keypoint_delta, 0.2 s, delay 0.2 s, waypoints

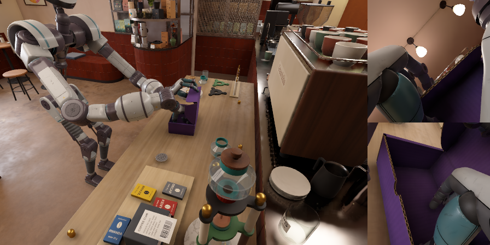R 0 671 951, 1 100 0, 77 -1 63, 51, tips 21 7 152, 21 104 154, 9 54 91. L 85 467 1008, 98 13 -17, -8 96 28, 27, tips 20 -13 153, 33 -65 147, 7 -55 133. Base. Camera 693, 1 57 82, 100 -1 0

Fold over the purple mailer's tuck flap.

R501527495502501507497501499t500504501i500501500m500500500 L506511498500498499500506501t501501500i500499500m500507494 B500500500
